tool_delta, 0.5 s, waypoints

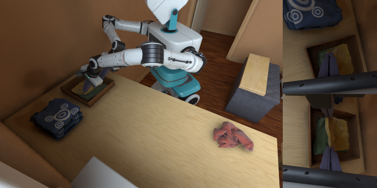R -268 611 759, -54 84 -5, -67 -40 63, 3. L -343 613 645, -50 86 13, -68 -48 55, 2. Base. Camera 690, 0 71 70, 100 0 0

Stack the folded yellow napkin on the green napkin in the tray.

R493487514500500500497 L497486514502500500498 B500500500
